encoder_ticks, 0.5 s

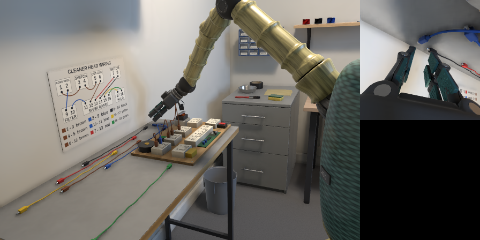R joints 140 25 -40 96 96 -41 56, 760 -731 62, 76 2 -65, -3 100 0, 30. Torso joints 476. Camera 500 701 499, 9 -95 -31, -100 -7 -6
3636,2328,1596,3135,3138,1582,2687,30,476

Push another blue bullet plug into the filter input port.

3621,2292,1601,3153,3200,1665,2741,22,476
